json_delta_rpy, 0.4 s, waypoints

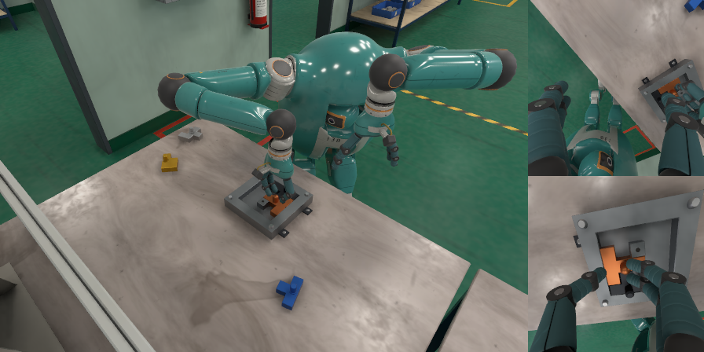R 380 -282 80, 1 -2 -100, -84 -54 0, 27, tips 0 -22 145, 12 22 146, -12 22 146. L 432 -75 220, 0 0 -100, 0 -100 0, 126, tips 0 75 145, 12 -74 147, -12 -74 147. Base. Camera 1020 -411 763, -72 10 -68, 15 99 -1

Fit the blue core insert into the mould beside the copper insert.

{"right": {"position": {"x": 82.6, "y": -2.5, "z": 14.8}, "rotation": {"roll": -1.7, "pitch": 3.7, "yaw": 29.2}, "grip": 0.26, "thumb": {"thumb_x": 0.0, "thumb_y": -2.6, "thumb_z": -0.1}, "index": {"index_x": 0.0, "index_y": 2.2, "index_z": 0.2}, "middle": {"middle_x": 0.0, "middle_y": 2.0, "middle_z": 0.5}}, "left": {"position": {"x": 0.5, "y": 0.0, "z": -0.2}}, "base": {"forward": 0.1, "left": 0.0, "turn_left": 0.0}}
